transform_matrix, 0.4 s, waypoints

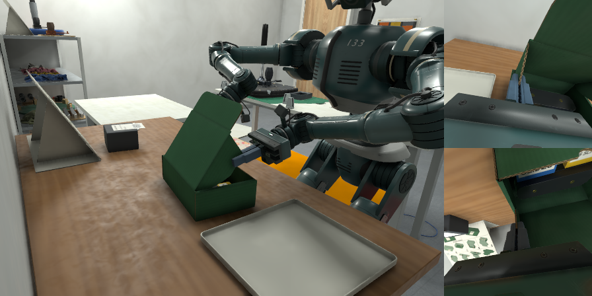R 521 -115 144, 76 1 -65, -1 100 0, 2. L 522 113 132, 96 0 -27, 1 -100 1, 2. Base. Camera 859 676 399, -44 -83 -34, -89 46 3
right matrix: -0.650 -0.011 0.760 0.521 -0.004 1.000 0.011 -0.115 -0.760 0.004 -0.650 0.144; gripper: 0.002
left matrix: 0.272 0.008 0.962 0.522 0.015 -1.000 0.004 0.113 0.962 0.013 -0.272 0.132; gripper: 0.002
base: 0.000 0.000 0.000

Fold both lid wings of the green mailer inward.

right matrix: -0.665 -0.020 0.747 0.521 -0.008 1.000 0.019 -0.114 -0.747 0.007 -0.665 0.142; gripper: 0.016
left matrix: 0.290 0.007 0.957 0.522 0.016 -1.000 0.002 0.113 0.957 0.015 -0.290 0.129; gripper: 0.000
